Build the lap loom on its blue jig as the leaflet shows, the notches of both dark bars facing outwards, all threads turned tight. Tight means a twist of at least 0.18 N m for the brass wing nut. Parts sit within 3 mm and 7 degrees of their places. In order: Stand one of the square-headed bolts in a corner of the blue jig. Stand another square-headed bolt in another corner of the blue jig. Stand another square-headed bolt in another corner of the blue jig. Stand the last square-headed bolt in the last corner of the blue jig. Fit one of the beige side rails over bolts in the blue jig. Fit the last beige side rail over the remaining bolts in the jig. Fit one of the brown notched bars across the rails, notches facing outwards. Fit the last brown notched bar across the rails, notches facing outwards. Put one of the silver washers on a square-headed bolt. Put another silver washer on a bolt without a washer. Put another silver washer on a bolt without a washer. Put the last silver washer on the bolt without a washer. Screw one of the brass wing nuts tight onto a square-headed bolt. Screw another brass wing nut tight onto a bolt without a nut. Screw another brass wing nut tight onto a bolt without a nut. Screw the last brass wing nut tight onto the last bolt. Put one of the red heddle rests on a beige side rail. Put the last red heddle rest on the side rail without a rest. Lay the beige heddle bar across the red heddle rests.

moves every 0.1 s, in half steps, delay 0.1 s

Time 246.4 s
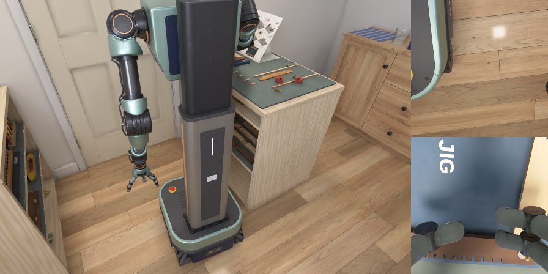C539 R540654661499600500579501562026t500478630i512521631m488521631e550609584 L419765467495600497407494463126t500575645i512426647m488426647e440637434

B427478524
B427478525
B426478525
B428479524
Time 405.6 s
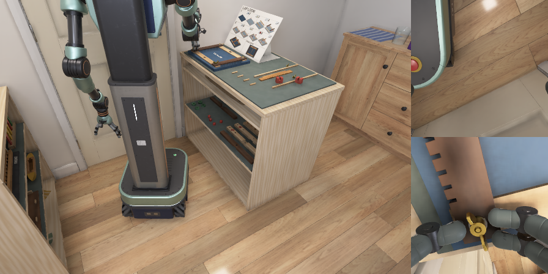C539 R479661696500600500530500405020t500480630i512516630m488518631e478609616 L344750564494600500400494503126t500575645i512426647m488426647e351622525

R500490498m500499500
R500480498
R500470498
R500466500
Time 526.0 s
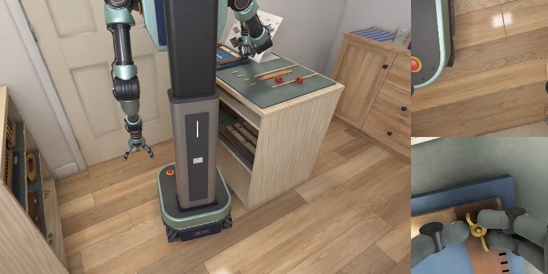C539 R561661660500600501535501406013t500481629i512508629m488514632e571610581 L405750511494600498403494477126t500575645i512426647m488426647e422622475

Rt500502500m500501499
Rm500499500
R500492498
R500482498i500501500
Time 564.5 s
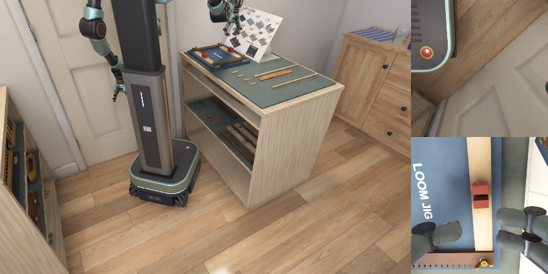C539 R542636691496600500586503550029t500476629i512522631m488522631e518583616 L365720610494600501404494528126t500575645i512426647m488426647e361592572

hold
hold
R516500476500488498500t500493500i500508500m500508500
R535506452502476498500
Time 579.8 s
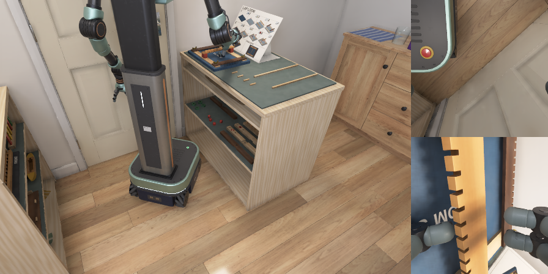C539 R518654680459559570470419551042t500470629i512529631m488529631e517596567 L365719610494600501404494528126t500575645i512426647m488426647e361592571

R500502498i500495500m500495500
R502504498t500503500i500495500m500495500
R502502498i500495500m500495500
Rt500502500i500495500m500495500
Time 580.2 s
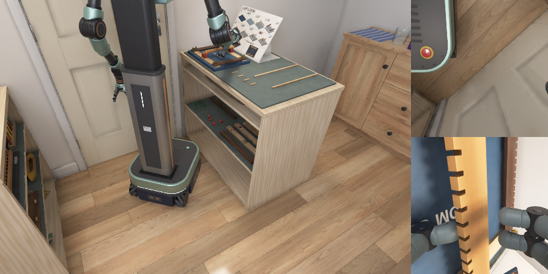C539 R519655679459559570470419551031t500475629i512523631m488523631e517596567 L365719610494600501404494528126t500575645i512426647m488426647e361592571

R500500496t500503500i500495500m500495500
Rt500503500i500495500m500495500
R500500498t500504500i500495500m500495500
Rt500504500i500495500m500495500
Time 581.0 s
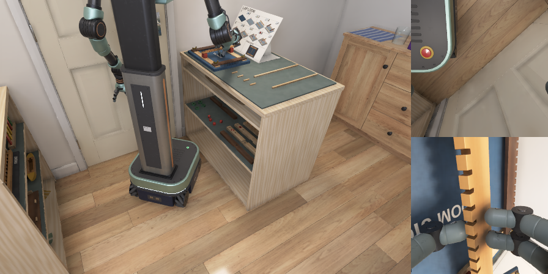C539 R519655679459559570470419551012t500483630i512512631m488512631e518596567 L365719610494600501404494528126t500575645i512426647m488426647e361592571

R500486498t500499500i500494500m500495500
R500482500t500500499i500499499m500499499
R500480500t500505496i500497497m500497497
R498478498t500511494i500494495m500494495
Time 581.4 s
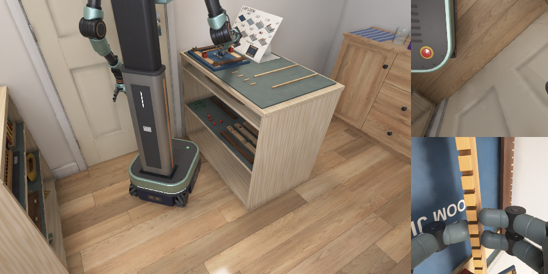C539 R519653679459559570470419551007t500484630i512507631m488508631e518595566 L365719610494600501404494528126t500575645i512426647m488426647e361592571

R500486496491500495500t500513492i500491494m500491494
R500494496481500488500t500511493
R500498496476500484500t500512493i500490495m500491496
R500498496474500485500
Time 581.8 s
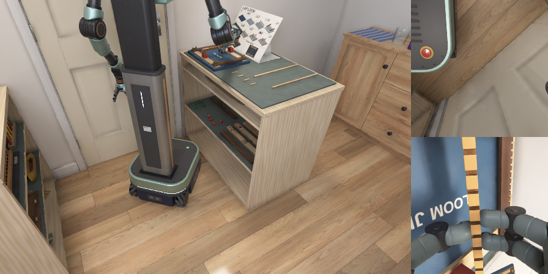C539 R519650679462565566467424556003t500487629i512507629m488507629e519595566 L365719610494600501404494528126t500575645i512426647m488426647e361592571

R502498496474500485500
R502498496476500486500
R502500496485500492500
hold
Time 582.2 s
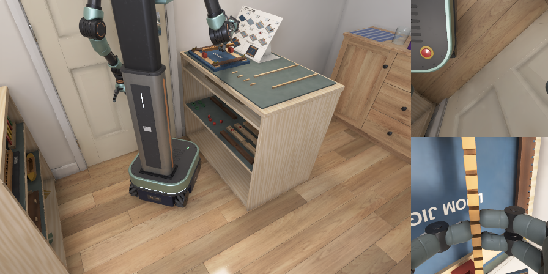C539 R519651677469579553460439568003t500487629i512506630m488507630e517596570 L365719610494600501404494528126t500575645i512426647m488426647e361592571

hold
hold
R498500500500502498500
R498506500502504496500
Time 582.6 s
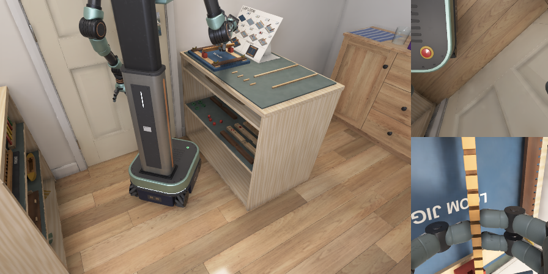C539 R520651677470581551459441570003t500487629i512506630m488507630e516596571 L365719610494600501404494528126t500575645i512426647m488426647e361592571

R498508500502504496500
R498510500
R500508500
R500508498
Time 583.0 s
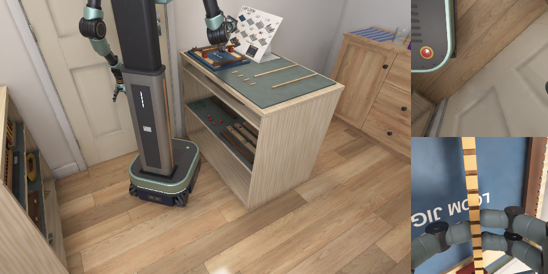C539 R519653678473581552460442570003t500487629i512506630m488507630e514597571 L365719610494600501404494528126t500575645i512426647m488426647e361592571

R500506498498500498500
R498502500487500491500
R498498502476500484500
R496498502470500483500
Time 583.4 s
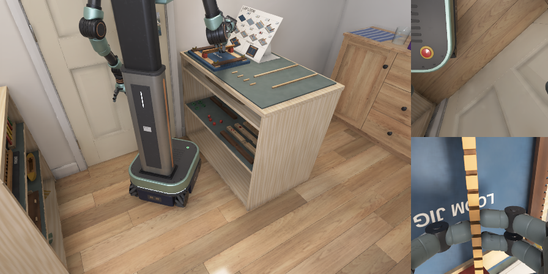C539 R520654678476585547457447574003t500487629i512507630m488507630e513597573 L365719610494600501404494528126t500575645i512426647m488426647e361592571

R496500504470500483500
R498500504470500481500
R498500504470500481500
R498502502470500481500
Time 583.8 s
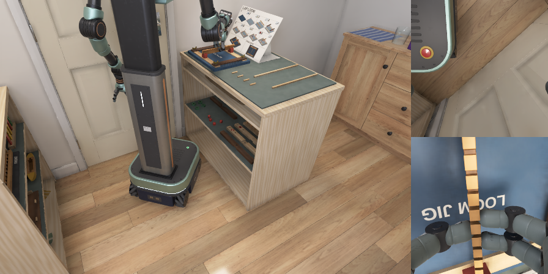C539 R519654678487595528452469582003t500487629i512507630m488507630e507599584 L365720610494600501404494528126t500575645i512426647m488426647e361592571

R496504502468500481500
R496506504468500481500
R496506504472500483500
R498506502483500490500
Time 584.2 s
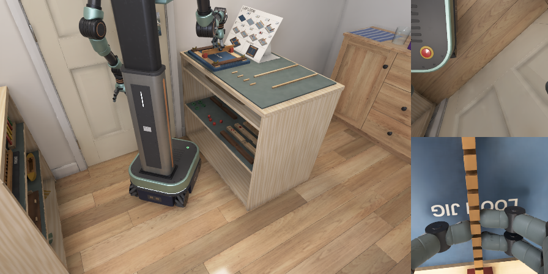C539 R519656679500600506450495586003t500487629i512507630m488507630e500597596 L365719610494600501404494528126t500575645i512426647m488426647e361592571

R498506498
hold
R500500496
hold
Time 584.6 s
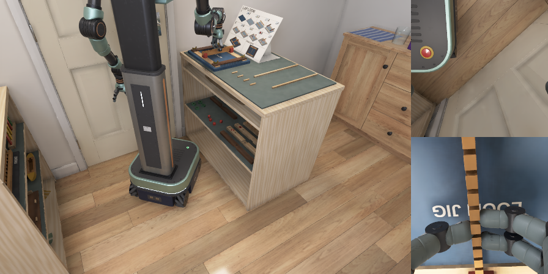C539 R519657679503600501450501587003t500487629i512507630m488507630e497596601 L365719610494600501404494528126t500575645i512426647m488426647e361592571

hold
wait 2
R502500498
hold
hold
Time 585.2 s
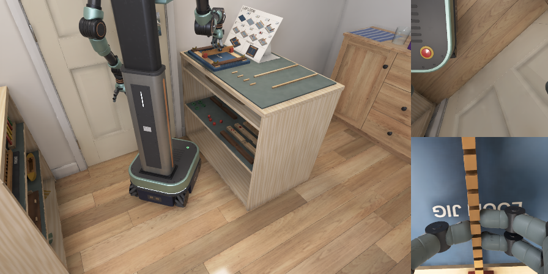C539 R519657679503600501450500587003t500487629i512507630m488507630e498596601 L365720610494600501404494528126t500575645i512426647m488426647e361592571

Rt500508495i500493496m500494497
Rt500502499i500498499m500498499
Rt500499500i500501500m500501500
Rt500498500i500503500m500503500
Rt500497499i500504500m500504500
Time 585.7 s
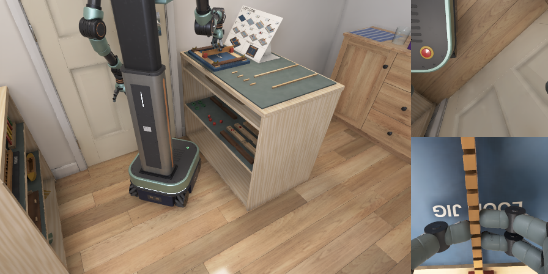C539 R519657679503600501450500587004t500486629i512507630m488507630e498596601 L365720610494600501404494528126t500575645i512426647m488426647e361592571

Rt500497500
hold
Rt500501500i500504500m500503500
R500496498t500502500m500503500
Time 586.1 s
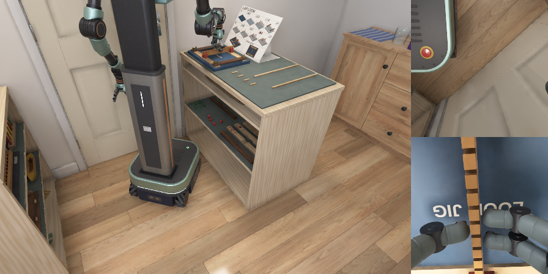C539 R519657678503600501450500587011t500483629i512511630m488511630e498596601 L365720610494600501404494528126t500575645i512426647m488426647e361592571

R500488498
R500476498i500501501m500502501
R498458498
R498450498
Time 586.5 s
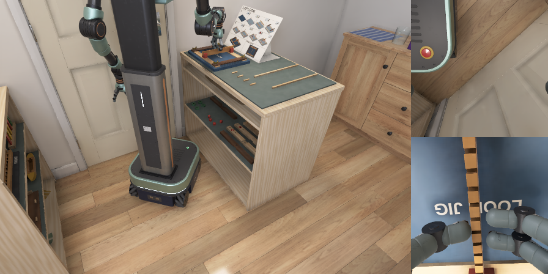C539 R519655678503600501450500587012t500484629i512514630m488513630e498596601 L365719610494600501404494528126t500575645i512426647m488426647e361592571

R500452498
R500468498
R500484498
hold
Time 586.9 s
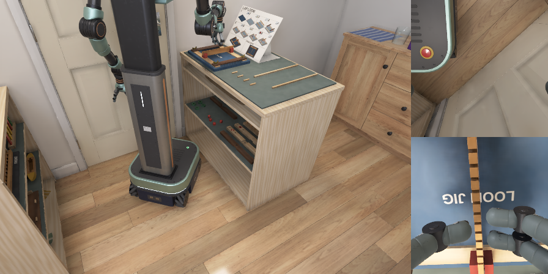C539 R519647678503600501450500587012t500484629i512514631m488514631e498596601 L365720610494600501404494528126t500575645i512426647m488426647e361592571

hold
R497480490502500500500t500499500i500502500m500502500
R494462479506500497500t500490500i500510500m500510500
R490452463512500497500t500482501i500518500m500518500
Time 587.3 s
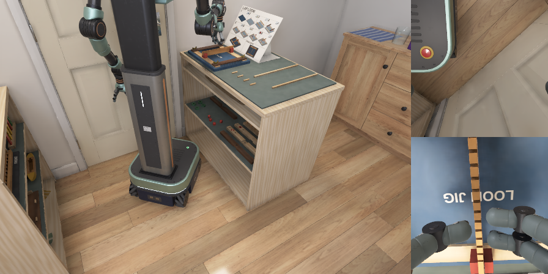C539 R519645678503600501450500587013t500484629i512514631m488514631e498596601 L365720610494600501404494528126t500575645i512426647m488426647e361592571

R486452449516500496500t500481507i500525512m500524512
R486450441518500496500t500481513i500520514m500520514
R485450439518500496500t500487513
R484452443516500496500t500493508i500505505m500505505
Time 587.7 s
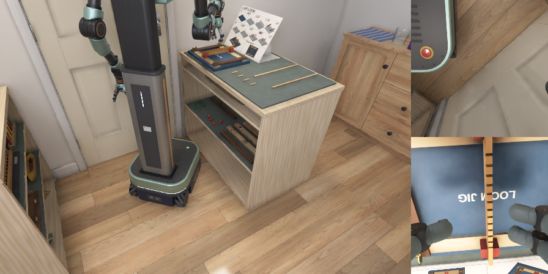C539 R517635669505599512450493586057t500464636i512538641m488538641e494599589 L365720610494600501404494528126t500575645i512426647m488426647e361592571

R486456447516500496500
R487462457514500497500
R490468463510500497500
R494482481t500499500
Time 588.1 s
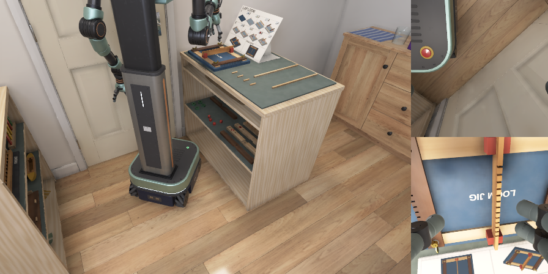C539 R514626659508597523449484585069t500457645i512543646m488543645e490601575 L365720610494600501404494528126t500575645i512426647m488426647e361592571

R499492492502500500500t500499500
hold
hold
R500500500
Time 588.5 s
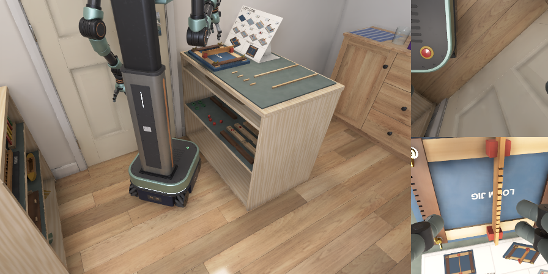C539 R513624656509596525449482584070t500456644i512543646m488543645e489601572 L365720610494600501404494528126t500575645i512426647m488426647e361592571

hold
hold
hold
hold
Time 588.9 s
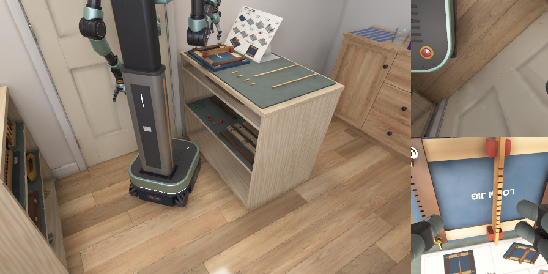C539 R513624657509596525449482584070t500456644i512543646m488543645e489601572 L365719610494600501404494528126t500575645i512426647m488426647e361592571

hold
hold
hold
hold
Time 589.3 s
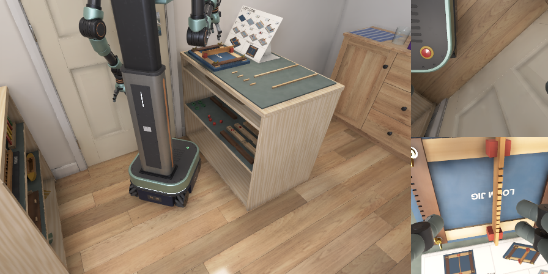C539 R513624657509596525449482584070t500456644i512543646m488543645e489601572 L365719610494600501404494528126t500575645i512426647m488426647e361592571

done
